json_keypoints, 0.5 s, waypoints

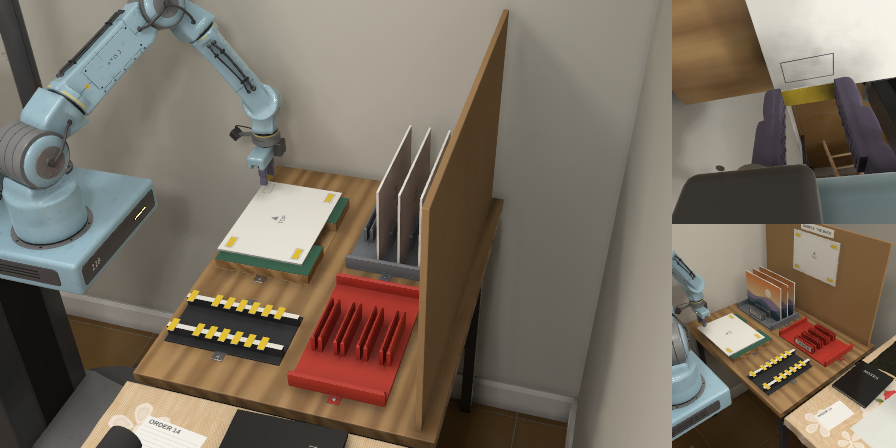R 362 444 70, 0 1 -100, 0 -100 -1, 33. Base. Camera 1089 -1114 1181, -27 75 -60, 95 31 -4
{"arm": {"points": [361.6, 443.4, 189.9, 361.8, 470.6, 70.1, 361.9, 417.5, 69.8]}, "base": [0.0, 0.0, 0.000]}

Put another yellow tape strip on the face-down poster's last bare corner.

{"arm": {"points": [363.9, 440.5, 167.7, 364.1, 465.9, 47.9, 364.2, 416.2, 47.6]}}
